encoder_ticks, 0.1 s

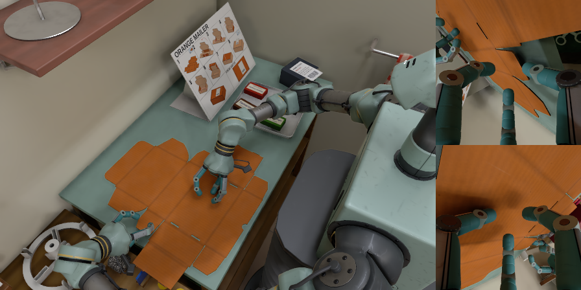R joints 51 32 -70 105 -129 76 132, 447 -14 29, 2 55 -83, 1 83 55, 42, tips 0 -27 145, 26 15 147, -26 15 147. L joints 48 34 -44 58 -106 97 63, 560 185 38, -3 -79 -61, 2 61 -79, 43, tips 0 30 146, 25 -14 146, -25 -14 146. Torso joints 406. Base. Camera 137 451 933, 33 -55 -76, -86 -51 -1
2633,2413,1255,3237,581,2914,3548,42,0,-27,145,26,15,147,-26,15,147,2598,2430,1549,2706,846,3156,2769,43,0,30,146,25,-14,146,-25,-14,146,406,0,0,2048

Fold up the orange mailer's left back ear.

2617,2410,1254,3222,584,2899,3538,60,0,-54,150,26,15,147,-26,15,147,2601,2428,1554,2770,835,3142,2843,43,0,30,146,26,-14,146,-25,-14,146,406,0,0,2048
